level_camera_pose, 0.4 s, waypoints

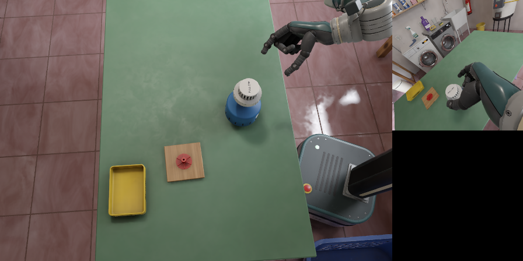R 200 665 436, -61 58 -54, -56 16 81, 48, tips 15 4 125, 15 89 125, 6 44 75, -10 40 66, -21 39 60. Base. Camera 915, 0 94 35, 100 0 0
R550666359439558446444516581048t500500500i500500500m500500500r500500500l500500500 B500500500

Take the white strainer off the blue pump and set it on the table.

R545674357438576482473500596047l501499500
